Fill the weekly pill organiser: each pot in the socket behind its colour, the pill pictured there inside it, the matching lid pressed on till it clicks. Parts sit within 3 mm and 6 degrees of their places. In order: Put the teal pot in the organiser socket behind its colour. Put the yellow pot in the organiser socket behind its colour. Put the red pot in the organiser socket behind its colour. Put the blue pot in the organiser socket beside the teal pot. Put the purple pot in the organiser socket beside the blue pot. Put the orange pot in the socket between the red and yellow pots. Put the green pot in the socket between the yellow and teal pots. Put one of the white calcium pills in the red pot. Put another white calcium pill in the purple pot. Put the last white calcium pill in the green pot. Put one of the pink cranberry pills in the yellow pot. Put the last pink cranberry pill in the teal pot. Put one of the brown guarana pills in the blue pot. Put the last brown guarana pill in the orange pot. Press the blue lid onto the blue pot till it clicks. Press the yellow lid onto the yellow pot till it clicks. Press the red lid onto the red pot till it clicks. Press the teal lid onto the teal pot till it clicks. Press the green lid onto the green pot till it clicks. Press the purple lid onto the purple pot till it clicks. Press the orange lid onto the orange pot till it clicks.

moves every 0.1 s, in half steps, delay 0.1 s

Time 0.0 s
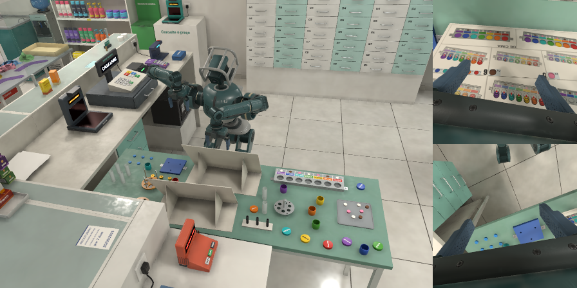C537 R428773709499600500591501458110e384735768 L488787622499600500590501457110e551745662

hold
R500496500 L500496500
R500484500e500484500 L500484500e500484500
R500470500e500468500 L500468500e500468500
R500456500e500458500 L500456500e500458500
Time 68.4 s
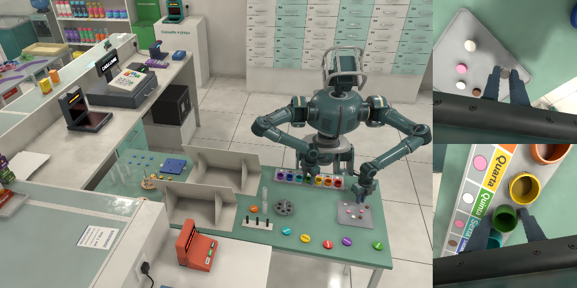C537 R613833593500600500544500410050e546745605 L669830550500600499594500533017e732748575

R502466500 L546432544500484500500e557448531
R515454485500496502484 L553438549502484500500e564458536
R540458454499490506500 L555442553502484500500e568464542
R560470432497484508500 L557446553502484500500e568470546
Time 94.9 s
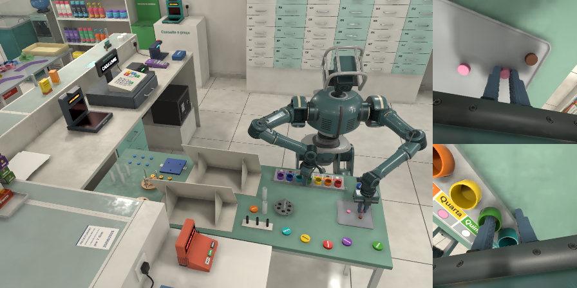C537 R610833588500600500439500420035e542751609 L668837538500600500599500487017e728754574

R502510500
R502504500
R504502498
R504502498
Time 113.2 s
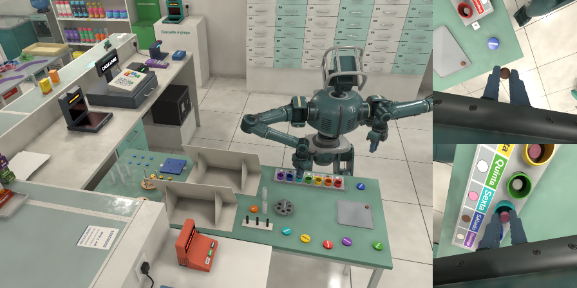C537 R601826596500600500540500408017e532751622 L689782592500600500579500561017e763721604

R500512502
R500510502
R500504500500502502503
hold
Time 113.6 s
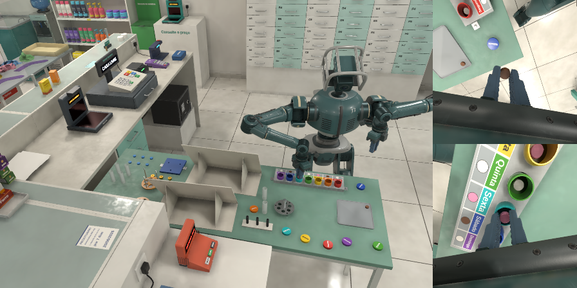C537 R601828597500600500540500408017e532752622 L689782592500600501579500561017e763721604

R500500500500500500516
hold
hold
hold
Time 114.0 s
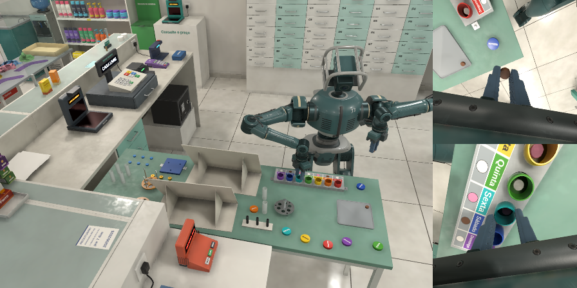C537 R601828597500600500539500408034e533752621 L689782592500600501579500561017e763721604

hold
hold
R505494486500500500510
R509490471
R513496465e520488472 L500500500
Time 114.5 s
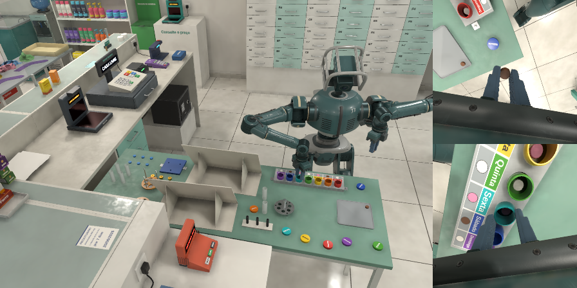C537 R601828596500600500539500408034e533752621 L689782592500600501580500561017e763721604

R513504467
R508510481
R501516494
R500524500
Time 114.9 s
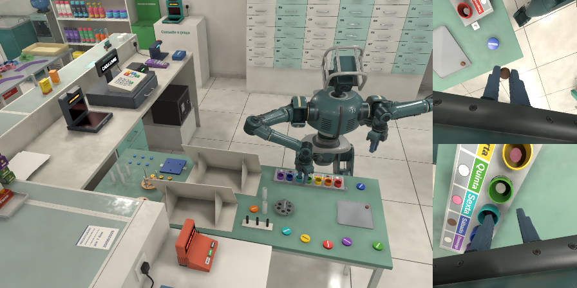C537 R604828589500600500539500408044e536751616 L689782592500600501579500561017e763721604

R500528502
R500526500
R498520500
hold
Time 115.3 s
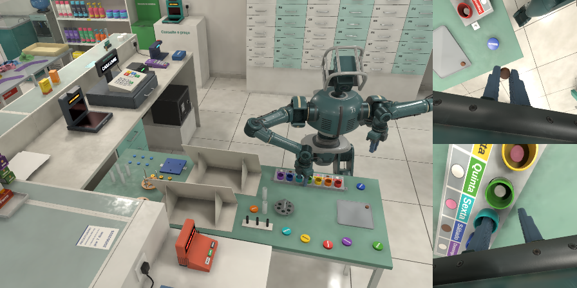C537 R604833590500600500540500408044e537753615 L689782592500600501579500561017e763721604

R500504502
R500504504
R500502504
R500498504
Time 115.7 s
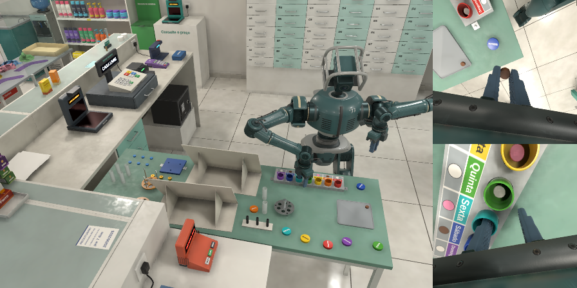C537 R604834590500600500540500408044e537754614 L689782592500600501579500561017e763721604

R500488502
R500470500
R500458500
R498462504
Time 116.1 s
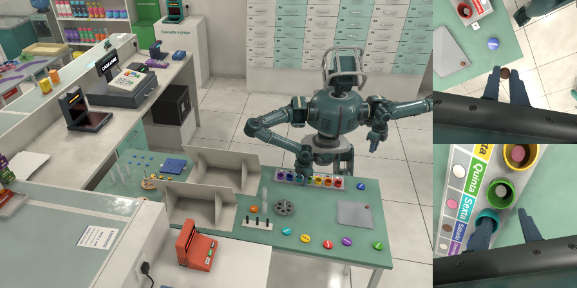C537 R604831590500600500539500408044e536753615 L689782592500600501580500561017e763721604

R497474508
R493482517
R492486523
R493492517
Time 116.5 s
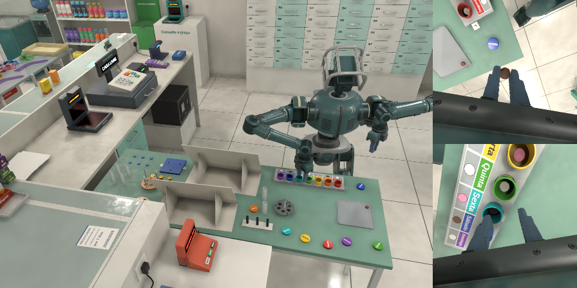C537 R603825592500600500540500408044e535750618 L689782592500600501579500561017e763721604

hold
hold
hold
R523492486500490502500e521484468 L522500498
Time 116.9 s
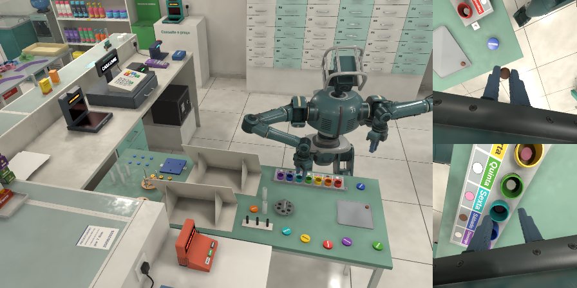C537 R602824594500600500539500408044e534750620 L689782592500600501579500561017e763721604

R547486470498480504490e545476438 L546500498
R570490454496470504500e565478420 L562500494
R583496444496466504500 L560500495
R589500442496462504500 L536500497
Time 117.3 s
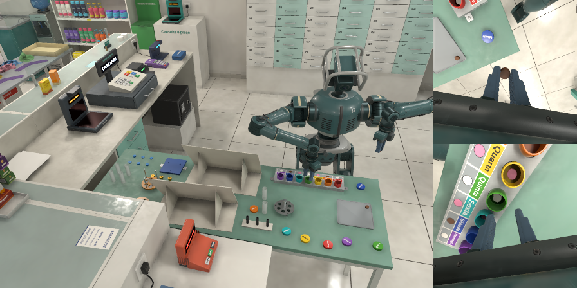C537 R613822587498600499554500416034e542747609 L699782591499600501580500561017e770725609

R591502442496462504500
R589502440494462505500
R589502440494462505500
R591502440494462505500e594500455
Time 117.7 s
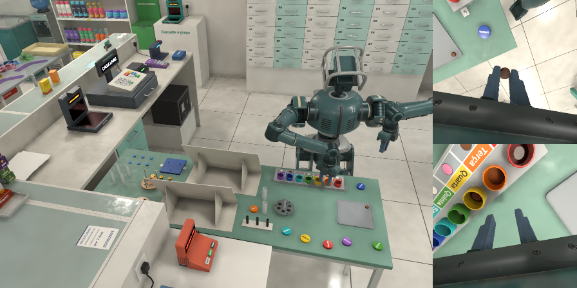C537 R632822575495600495575501434034e562746593 L701782591500600501580500560017e774728611

R591502440492460503500e595502463
R591502440492460503500e588504472
R589504440492462501500
R589506440492462501500
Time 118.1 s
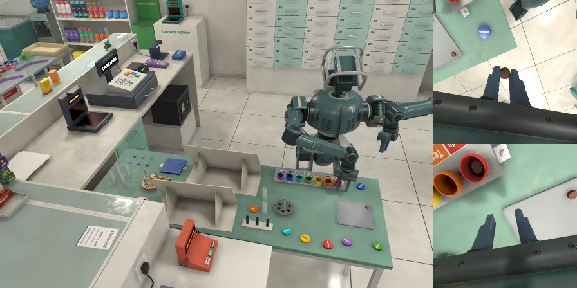C537 R652823563494599490591501458034e582747585 L701782591500600501580500561017e774728611

R589508440492462501500
R589514440492462501500
R583518442492464501500
R564528456494470501500
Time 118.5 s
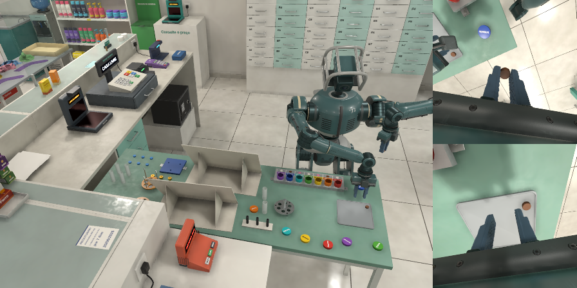C537 R671825551497599484599500484034e601752582 L701782591500600501580500561017e774728611

R540532472494478501500
R517524484496488500500
hold
hold
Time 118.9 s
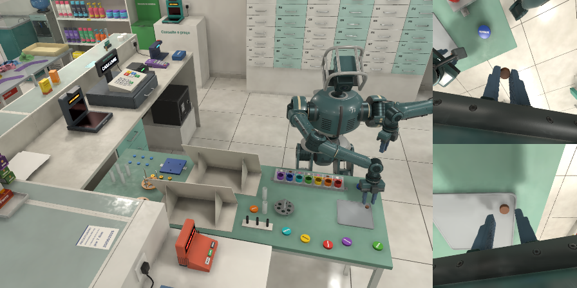C537 R679830546498598481600501497034e611757583 L701782591500600501580500561017e774728611

hold
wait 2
R500500498
hold
hold
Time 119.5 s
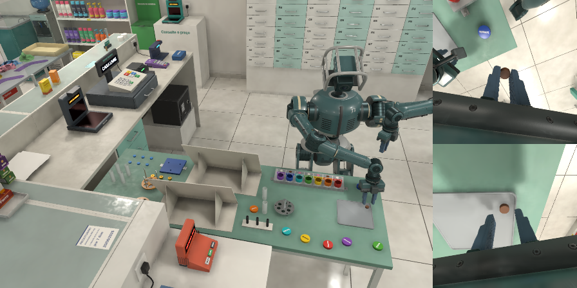C537 R679830546499598481600501497034e611757583 L701782591500600501580500561017e774728611

hold
R498502500500512498493
R498504500500522498500
R498506500500528500500
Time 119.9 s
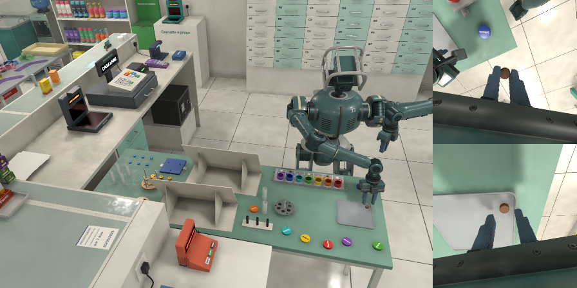C537 R679830546499598481600500494034e611757583 L701782591500600501580500561017e774728611

R500506500500526500500
R500510500500516500500
R500514500500506500500
R500518500
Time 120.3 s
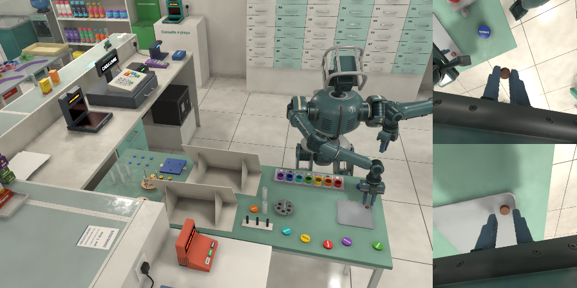C537 R678832546496598482597500477027e613758583 L701782591500600501580500561017e774728611

R500518500
R500516500
R500512500
hold
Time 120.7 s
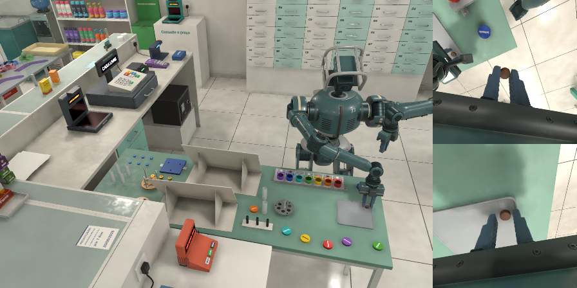C537 R678836546496598482597500477027e614760583 L701782591500600501580500561017e774728611

hold
R500500500500500500488
hold
hold
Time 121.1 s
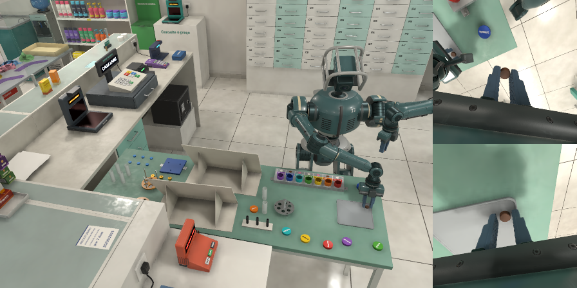C537 R679836546496598482597500477020e614761583 L701782591500600501580500561017e774728611

hold
hold
R500500500500500500497
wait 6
R500486500500502500500
R496470502500506500500
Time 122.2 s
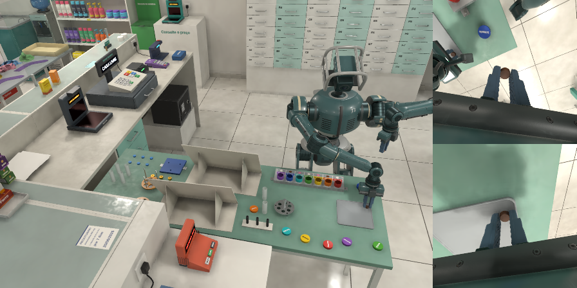C537 R678836546496598482597500476017e614761583 L701782591500600501580500561017e774728611

R477456514500516500500
R456450528500528500500
R437458538500536500500
R430472543502538500500
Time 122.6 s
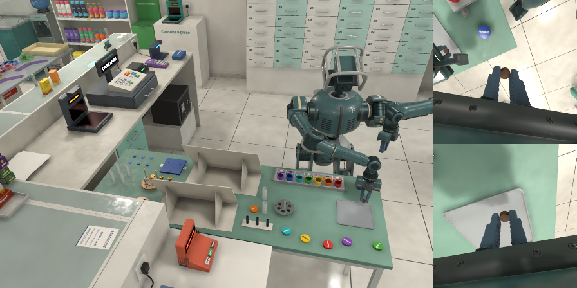C537 R672827549493598482593500463017e608755582 L701782591500600501580500561017e774728611

R424482547502538500500
R422486547502538500500
R422490547500538502500e435474510
R424494547500538502500e435474514
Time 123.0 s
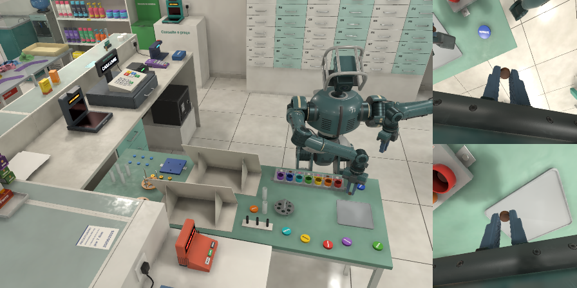C537 R658823558490598484581499442017e593748583 L701782591500600501580500561017e774728611

R424496549502538500500
R422496549502538500500
R422496547502538502500 L500498500
R422500547502538502500
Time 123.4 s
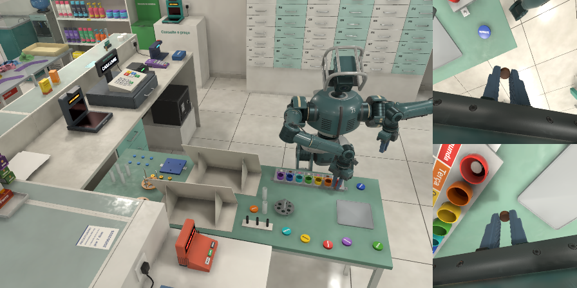C537 R642822567486598488562499422017e579744586 L701782591500600501580500561017e774728611

R422500547502538500500
R424500547500536500500
R424500549500536502500
R424502549502538502500
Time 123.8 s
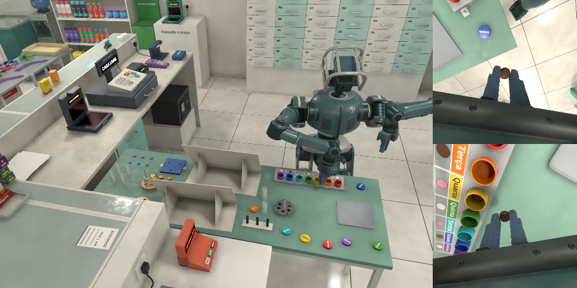C537 R624821578483598493536499407017e564743593 L701782591500600501580500561017e774728612

R424500547502538500500
R424500547500536500500e435500554
R424502547500536500500e433498562
R426504547502536500500
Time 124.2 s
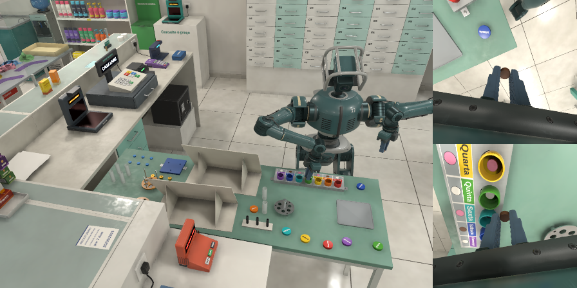C537 R607822588481598498509499400017e549743603 L701782591500600501580500561017e774728612

R426506547502536502500
R430508544502536502500
R445516535500528500500
R462524524500520500500
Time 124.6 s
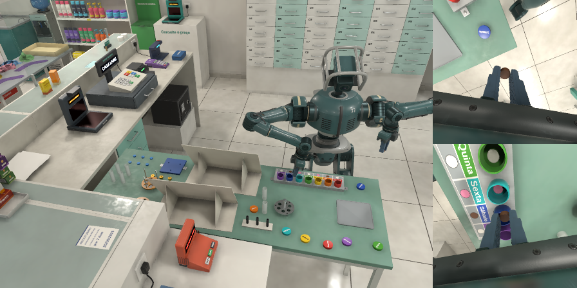C537 R592823598482598503482500402017e535746619 L702782591500600501580500561017e774728612

R481518512
hold
hold
R500506500500500502500
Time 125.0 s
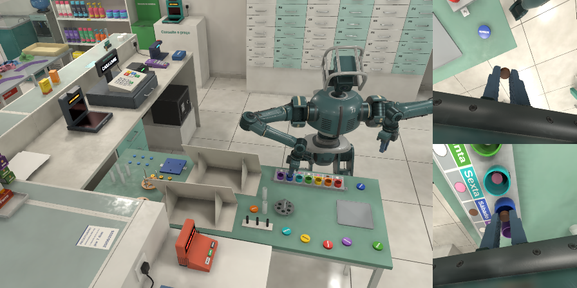C537 R588826600482598504476500403017e531749625 L702782591500600501580500561017e774728612

R498510498
hold
R500502498500500500503
R500500500
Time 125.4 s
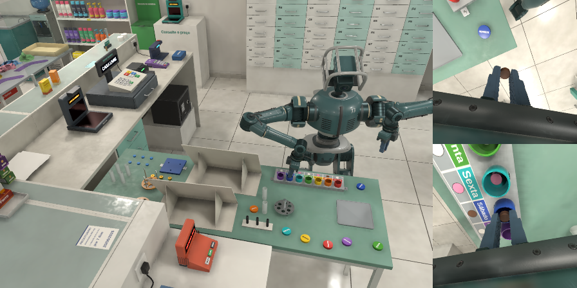C537 R588827600481598505476500403017e532749624 L702782591500600501580500561017e774728611

R500500500500500500515
hold
hold
hold
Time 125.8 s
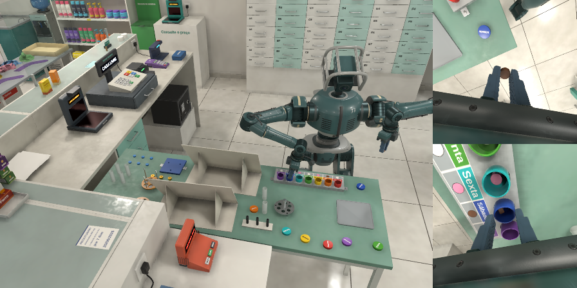C537 R588827600481598505476500403035e532749624 L702782591500600501580500561017e774728611

hold
hold
R500492500500500500506
R500486498500498498500
R501490490497492490500
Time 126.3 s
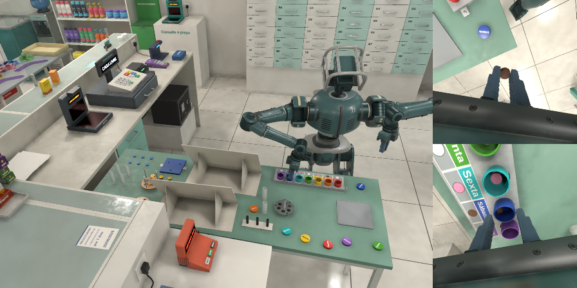C537 R588826600481598505476500403041e532749624 L702782591500600501580500561017e774728611

R500498482496484480500
R500502478496480474500
R500502480496482474500
R501506488499488484500
